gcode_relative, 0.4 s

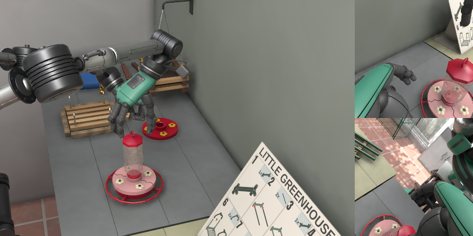R 493 -181 242, 0 2 -100, -97 -24 -1, 72, tips 15 4 125, 24 91 125, 6 90 125, -10 41 66, -21 39 59. L 527 -37 132, -19 -48 -86, -93 36 0, 78, tips 15 0 124, 24 -93 125, 6 -93 125, -10 -40 66, -21 -39 60. Base. Camera 233 -1127 881, 31 79 -53, 93 -36 2

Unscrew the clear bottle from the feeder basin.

T1 G91 G1 X8.6 Y36.7 Z2.2 A-0.3 B0.5 C-38.9 S71.6
T2 G91 G1 X0.0 Y-30.8 Z-26.9 A-7.5 B0.7 C-4.9 S78.5
